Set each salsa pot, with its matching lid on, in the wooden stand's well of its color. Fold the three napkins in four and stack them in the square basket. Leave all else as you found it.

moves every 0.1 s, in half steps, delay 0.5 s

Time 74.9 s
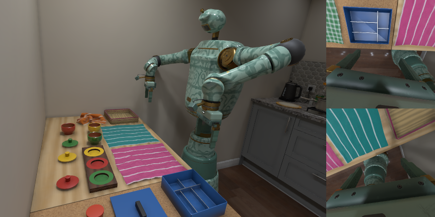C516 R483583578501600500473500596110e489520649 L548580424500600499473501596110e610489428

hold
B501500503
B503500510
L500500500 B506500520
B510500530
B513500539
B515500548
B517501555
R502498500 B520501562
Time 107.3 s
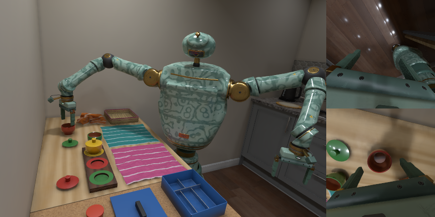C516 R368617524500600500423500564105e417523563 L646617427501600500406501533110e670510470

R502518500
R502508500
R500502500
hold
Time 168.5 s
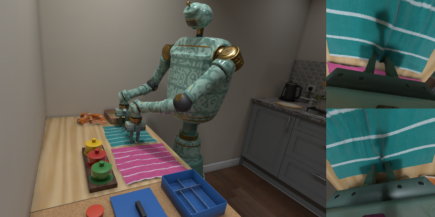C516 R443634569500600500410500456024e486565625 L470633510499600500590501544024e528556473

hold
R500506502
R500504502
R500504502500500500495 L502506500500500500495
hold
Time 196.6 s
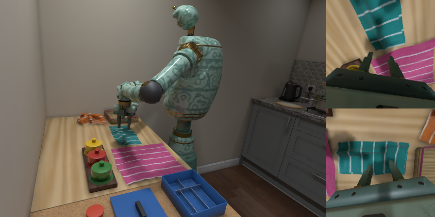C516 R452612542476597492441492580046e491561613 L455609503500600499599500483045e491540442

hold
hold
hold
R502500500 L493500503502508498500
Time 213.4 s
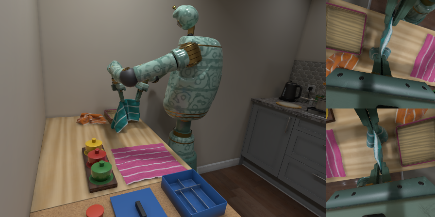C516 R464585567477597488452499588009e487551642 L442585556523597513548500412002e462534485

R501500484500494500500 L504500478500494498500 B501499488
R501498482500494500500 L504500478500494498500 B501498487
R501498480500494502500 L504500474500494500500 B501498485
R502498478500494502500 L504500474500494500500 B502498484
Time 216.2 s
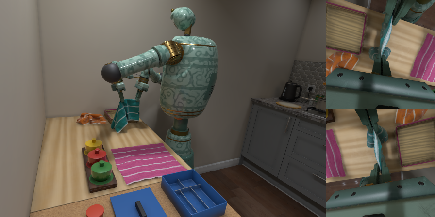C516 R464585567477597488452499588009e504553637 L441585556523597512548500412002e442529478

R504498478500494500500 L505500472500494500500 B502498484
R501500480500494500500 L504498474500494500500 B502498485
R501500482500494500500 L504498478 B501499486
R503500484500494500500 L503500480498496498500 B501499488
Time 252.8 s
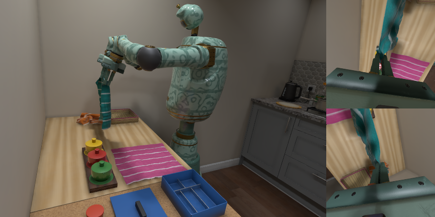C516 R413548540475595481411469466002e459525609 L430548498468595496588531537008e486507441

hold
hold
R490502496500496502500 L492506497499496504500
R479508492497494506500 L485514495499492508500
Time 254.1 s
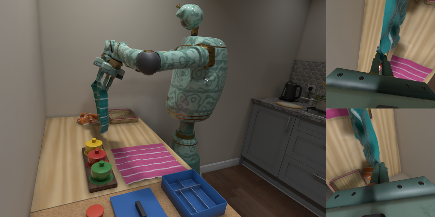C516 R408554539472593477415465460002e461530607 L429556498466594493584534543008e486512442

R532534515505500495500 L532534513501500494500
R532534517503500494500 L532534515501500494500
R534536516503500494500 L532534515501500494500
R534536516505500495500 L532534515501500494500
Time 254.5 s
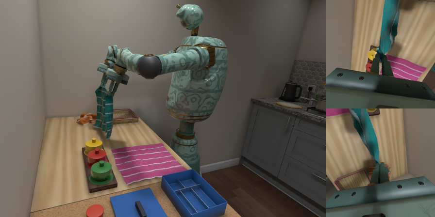C516 R414561542477595479414470459002e463535611 L435562501470595495585529543008e487516441

R534534516505500497500 L534534516503500494500
R534536516505500497500 L534534518503500494500
R532536517503500494500 L534534518501500494500
R532536515503500494500 L532534515501500494500
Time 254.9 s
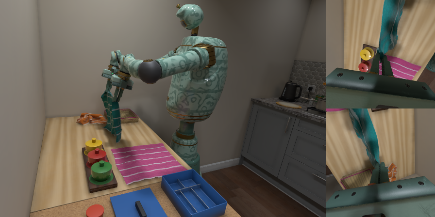C516 R421570546482597482413476458002e466539615 L443571505475597496587524544008e488520442

R532534515505500495500e518522511 L532534515501500494500
R534534516505500495500 L532534515501502494500
R534534516505500495500 L532534515501500494500
R532536515505498495500 L532534515501500494500
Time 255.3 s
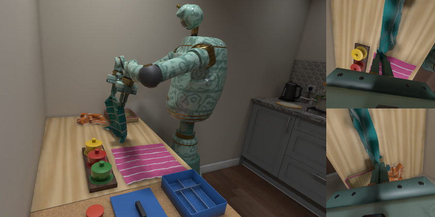C516 R429578549484598485412480457002e469543619 L450579508479598498587519544008e489525443

R532536515505498495500 L532534515501500494500
R532536515505500497500 L532534515501500494500
R532536515505500497500 L532534515501500494500
R532534517505500495500 L532534515501500494500
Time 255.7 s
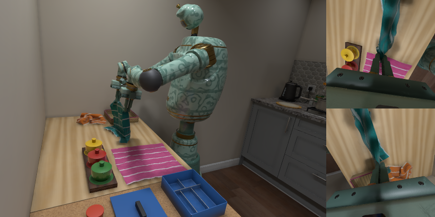C516 R436586553488599488411484457002e473548623 L457587512484599498589515544008e489529445

R532536517505500495500 L532534515501500494500
R532536515503500494500 L532534515501500494500
R532534513503500496500 L532534515501500494500
R532536515505500497500 L532534515501500494500
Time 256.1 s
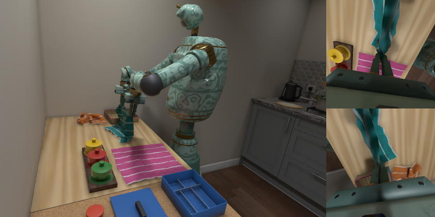C516 R443594556492599492411489456002e477551626 L463595515488599499589511544008e490534447

R532536515505500497500 L532534515501500494500
R532536515505500495500 L530536515501500494500
R532536515505500495500e523518506 L532536515501500494500
R532536517505500497500 L532534515
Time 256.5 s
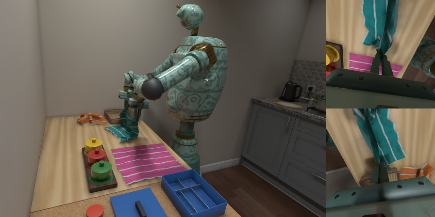C516 R449602559495600494411493456002e481555628 L470602519493600499589506544008e492539450

R532534515 L532532515500500498500
R532534515 L532534515
R532536515 L530534515
R530536515 L530534515
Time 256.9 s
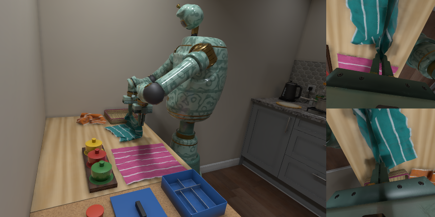C516 R456610563498600498410497456002e485558631 L477610522498600500590502544008e494544453

R530534515 L530532513
R530532515 L528530513
R526528512 L526528512
R521522510 L521522510
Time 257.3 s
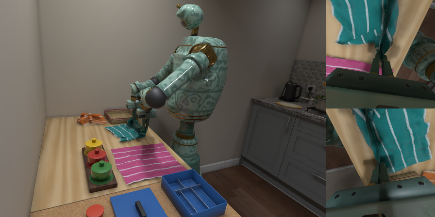C516 R462617566500600500410500456002e491561633 L483617525500600500590500544008e496550456

R513514506 L513514506
R506506503 L506506503
hold
hold
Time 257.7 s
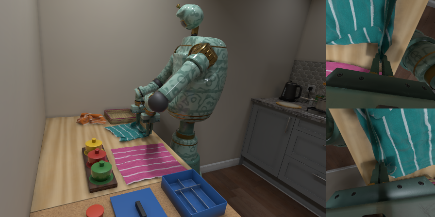C516 R470626569500600500410499456002e496563637 L490626528500600500590500544008e499555459

R502500500500500500516 L502498500500500500510
hold
hold
R500498500
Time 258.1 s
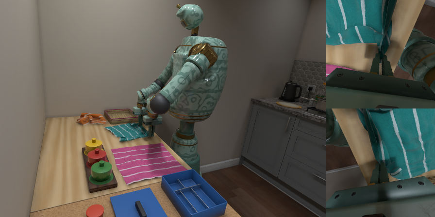C516 R473629571500600500410499456002e499564638 L493629530500600500590500544008e501557460

R500498500500500500518 L500500500500500500518
hold
L500498500
hold
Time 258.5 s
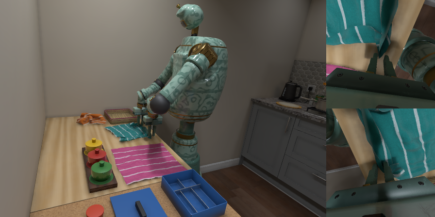C516 R473629571500600500410499456018e499564638 L493629530500600500590500544018e501557460

hold
hold
R498486500500500500503 L500484500500500500503
R498472500500500500505 L498466498500500500506
R496462497 L491450494
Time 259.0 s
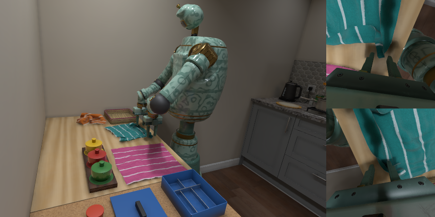C516 R473629571500600500410500456036e499564638 L493629530500600500590500544036e501557460

R490456496500500500503 L483444491
R481454495 L478456488500492500500
R471460491500502498500 L474470488500484500500
R465474488500510498500 L474484488498476498500
R462486486500516500500 L476492488498472498503
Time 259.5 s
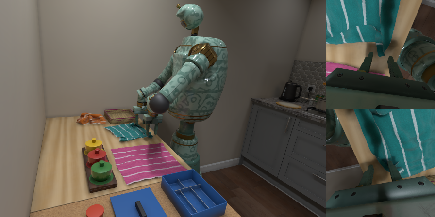C516 R473626571500600499410499456041e498563639 L493625530500600500590500544042e500556459

R456494485500518500500 L472494485500470500500e506498491
R452498484500516500500 L470496483500470500500
R452500482500514500500 L466498482500470500500
R452500484500514500500 L463498482500470500500
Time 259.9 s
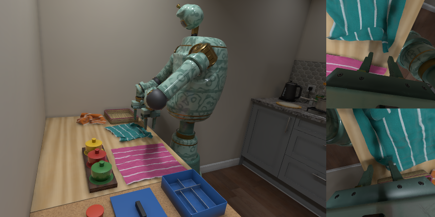C516 R469617570500600499410500456044e493561638 L488616527499600501587500549042e497551456

R452500486500514500500 L463496482500470500500
R452500484500514502500e486498465 L463496480500470500500
R452500484500514502500e486498465 L463498480500470500500
R452498484500514500500 L463498482500470502500
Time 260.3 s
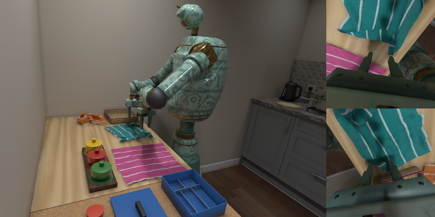C516 R459615566500600500405500467044e489560633 L482614524500600500574500567045e497549454

R452500484500514500500 L464498482500470500500
R450500484500514502500 L464496482500470500500
R452500484500514502500 L463496480500470500500
R452498484500514502500 L463498480498472500500
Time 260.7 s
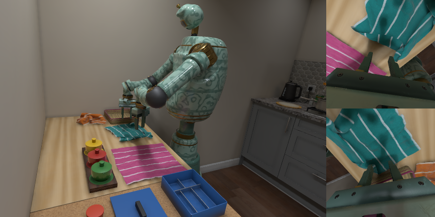C516 R448616563501600500403501478044e484559625 L474614520500600500556500583045e497547453

R452500486500514500500 L463498482498470500500
R452500486500514500503 L463496482500470500500
R454498484500514502500 L466496482500472500500
R460498485500512502500 L470498485500476500500
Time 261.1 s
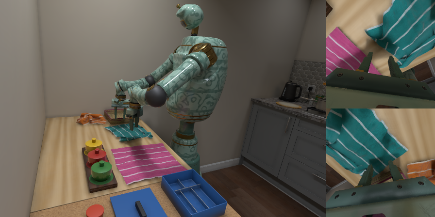C516 R437616559501600500401501488044e480557617 L466613516500600500536500593045e496546452

R469500491500508502500 L476498488500482502500
R481500495500506502500 L485498493500488502500
R490498496 L494498497500494500500
L498498500500498500500
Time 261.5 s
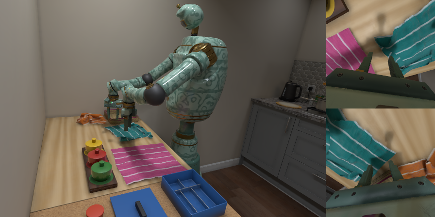C516 R427616556501600500400501499047e475553608 L457613512501600500514500599045e495544452

hold
hold
hold
hold
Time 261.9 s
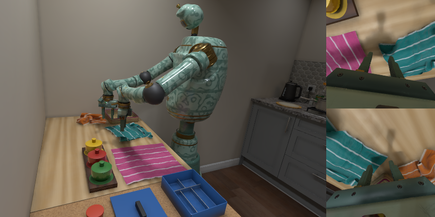C516 R420616554501600500400501506047e473549601 L452613509500600500499500600045e494544452

R502508502500500500497 L500510500
R500518502502500500492 L498522502500500500494
R499528504 L495534503
R499534504500500500496 L493542503500500500491
R501538504 L494546501
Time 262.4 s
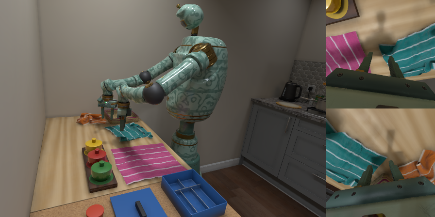C516 R419616553500600500400500507047e472548601 L452612509500600500499500600045e494544452

R501536506 L492544501
R499534504 L496542501
R500530500 L498538502
R500522500 L500530500
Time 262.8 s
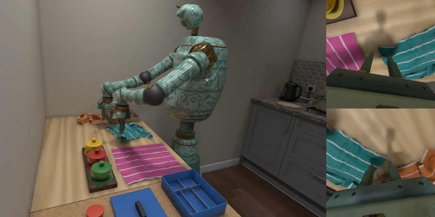C516 R419621554500600501400500507035e473549599 L451618509500600500499500600035e494546454

R500514500 L502518500
R500506500 L502508502
hold
hold
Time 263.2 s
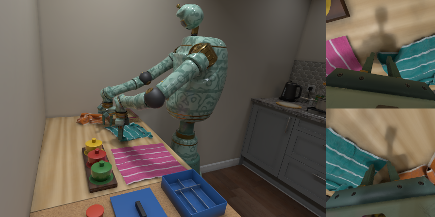C516 R419629555501600500400500507035e474549595 L449628509501600500499500600035e495550458

R502500500
hold
R502502500 L500502498
R500504500 L500504500
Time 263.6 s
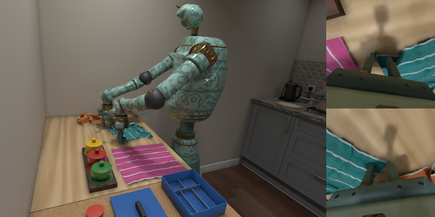C516 R419632555500600500400500507035e474548592 L449632510500600500499500600035e496552460

R500504500 L500504500
R500504500 L502504500
R500504500 L502504500
R500504500 L502504500
R502504500 L500506500
R502504500
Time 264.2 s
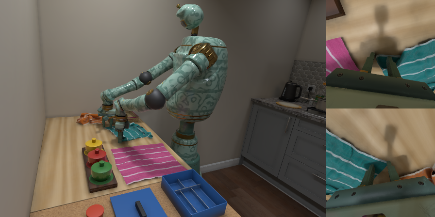C516 R419632555500600500400500507035e474548592 L449632509500600500499500600035e496552461

R500506500
R500508500
hold
hold
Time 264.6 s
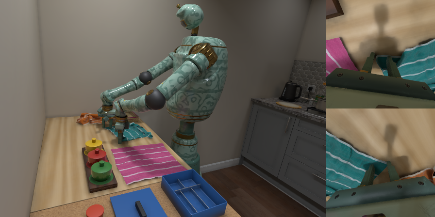C516 R419633555500600500400500507035e474547590 L449633509500600500499500600034e496552461

R502508502500500500495 L502506500500500500496
R502506502
R502504502
L500504498
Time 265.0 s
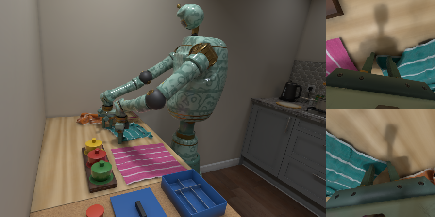C516 R419634555500600500400500507035e474547589 L449633509500600500499500600034e496552461

R500504502500500500496 L500504498498500500495
hold
R502504502500500500495 L500504498498500500496
hold
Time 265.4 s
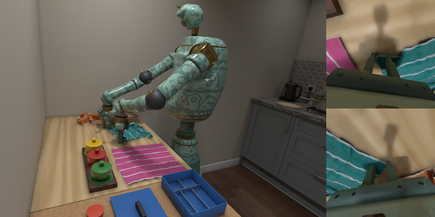C516 R419634555500600500400500506030e474547589 L449633510500600501499499600030e496552461

R502504502502500500495 L501506496498500500495
hold
R500506500500500500496 L501504496500500500496
hold
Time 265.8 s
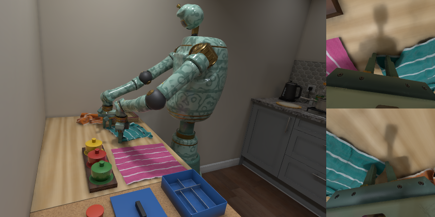C516 R419634555500600500400500506026e474547589 L449633510500600500499500600025e496552461

R502504502500500500496 L500506498498500500496
hold
R502504502500502500497 L500506498498500500497
hold
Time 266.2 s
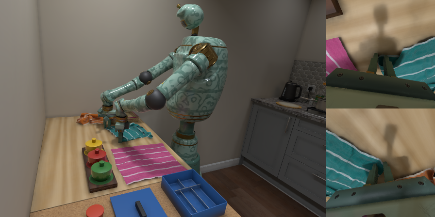C516 R419634555500600501400500506017e474547589 L449633510500600500499500600017e496552461

L500504498
hold
R502506502 L500504498500500500495
hold
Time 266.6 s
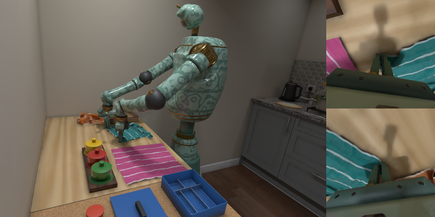C516 R419634555500600500400500506008e474547590 L449633510500600500499500600009e496552461

hold
L500506498
R502504502
hold
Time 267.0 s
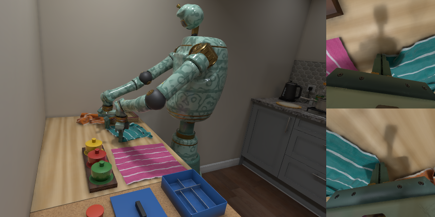C516 R419634555500600500400500507002e474548590 L449633510500600500499500600002e496552461

hold
R502506502 L500504498
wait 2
R502504502
L500506498
hold
R502506502
L500504498
hold
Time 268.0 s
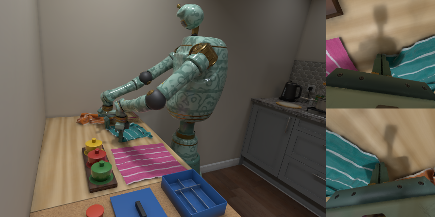C516 R419634555500600500400500507002e474547589 L449633510499600500499500600002e496552461

hold
R502504502 L500506498
hold
hold
L500504498
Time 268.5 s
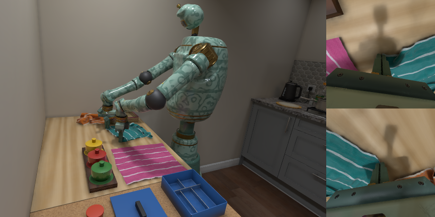C516 R419634555500600500400500507002e474547589 L449633510500600500499500600002e496552461

R502506502
hold
hold
L500506498
R502504502
hold
L500504498
R502506502
hold
hold
L500506498
R502504502
hold
hold
R502506502 L500504498
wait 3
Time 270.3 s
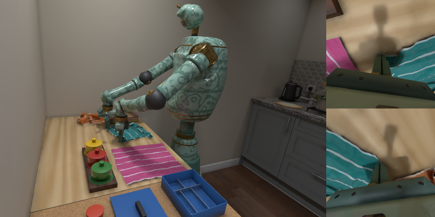C516 R419634555500600500400500507002e474547590 L449633510499600500499500600002e496552461

R502504502 L500506498
hold
hold
R502506502 L500504498
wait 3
R502504502 L500506498
hold
hold
R502506502 L500504498
hold
hold
L500506498
R502504502
hold
hold
R502494500500498498500 L501494496500504500500
R502482500 L501484494498510500500
R502468500500496500500 L501470494498516500500
R506460503 L503460494500522498500
